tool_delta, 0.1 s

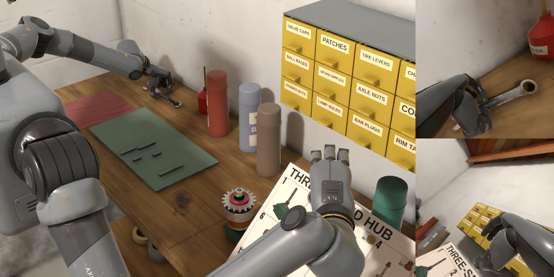R 179 599 775, 16 56 81, 8 -83 55, 45, tips 16 16 124, 26 77 125, 6 78 124, -15 78 121. L -203 875 1637, 1 100 1, -65 1 -76, 3, tips 17 -31 108, 25 -57 109, 6 -44 64, -14 -42 56. Base. Camera 1780, -3 54 84, 100 5 0

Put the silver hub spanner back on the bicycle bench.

R500500500500500500499t500500500i500500500m500500500r500500500 L500501505500500500497t502494497i500504498m500500500r500500500 B500500500
